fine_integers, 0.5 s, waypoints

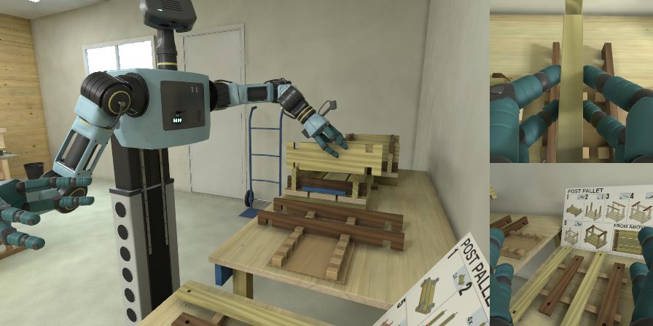R 293 -490 241, 87 49 -7, 48 -87 -12, 112, tips 19 -66 131, 19 66 131, -19 66 131, -19 -66 131. L 553 202 252, 72 5 -69, 7 -100 0, 11, tips 19 14 129, 19 -13 130, -19 -13 131, -19 14 130. Base. Camera 758 -715 399, -50 84 -20, 86 51 -1
29342,-49028,24147,-19893,-4027,-17974,11170,1857,-6584,13116,1857,6570,13121,-1857,6570,13121,-1857,-6568,13122,55316,20205,25201,-28631,-1013,-12250,1088,1861,1387,12936,1857,-1320,13048,-1857,-1335,13068,-1857,1385,13018,0,0,0

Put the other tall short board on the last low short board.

29287,-48947,24200,-19903,-4025,-17988,11170,1857,-6583,13117,1857,6567,13123,-1857,6567,13123,-1857,-6567,13123,49641,35087,23666,-28609,-1051,-12178,0,1842,-1188,11461,1857,2620,10166,-1857,2669,10174,-1857,-2430,10268,-9,8,-1
